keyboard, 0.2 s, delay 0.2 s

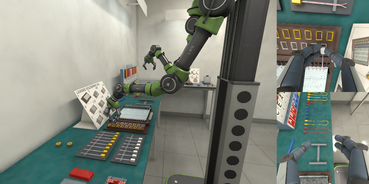R 116 111 1475, 14 78 61, 99 -7 -14, 62, tips 0 -40 146, 12 39 146, -12 39 147. L -173 423 933, 0 100 0, -97 0 24, 7, tips 0 12 145, 12 -12 147, -12 -11 147. Base. Camera 481, 0 24 97, 100 0 0

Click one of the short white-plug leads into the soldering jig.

L> a1 f3 x7
